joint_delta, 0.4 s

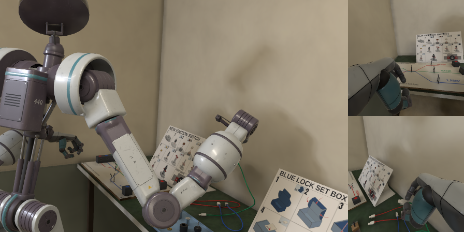R joints 8 35 49 114 70 -94 -2, 463 -589 1067, 14 39 -91, 99 -8 12, 0, tips 24 44 133, 28 73 136, 9 56 78. L joints -5 19 14 133 54 -68 3, 462 222 921, 10 -50 -86, -97 14 -19, 9, tips 24 -37 133, 26 -80 135, 8 -54 93. Torso joints 540. Base. Camera -975 -980 1481, 90 41 -17, 42 -91 6

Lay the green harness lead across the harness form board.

R560528496555417515671500t502515493i502485492m500500500 L500500500500501500500500t500500500i500500500m500500500
